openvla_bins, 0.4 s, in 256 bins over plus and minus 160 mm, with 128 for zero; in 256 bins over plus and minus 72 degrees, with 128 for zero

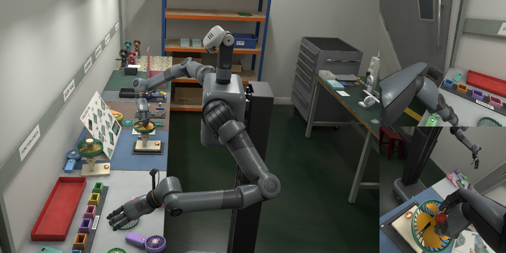R -266 -32 2171, -5 90 44, 23 44 -87, 35, tips 17 21 124, 26 72 125, 6 73 125, -13 40 66. L -240 320 1351, -46 46 76, 74 -28 61, 96, tips 17 13 122, 29 -106 123, 6 -107 125, -18 -107 121. Base. Camera 1128, 4 -90 -44

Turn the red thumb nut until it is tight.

128 128 129 131 74 100 94 128 128 128 128 128 128 128 128 128 128 128 128 128 128 128 128 128 128 255 128 128 128 128 128 128 128 128 128 128 128 128 128 128 128
